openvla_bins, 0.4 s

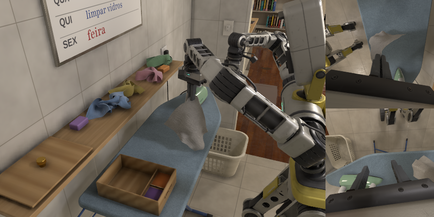R 328 -117 1274, 2 87 50, -22 49 -84, 58. L 117 -47 1093, 2 86 50, -70 -35 62, 2. Base. Camera 1653, -2 -87 -50

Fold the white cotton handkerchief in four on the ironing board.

128 128 128 128 128 128 134 147 101 107 127 96 110 11 128 128 128
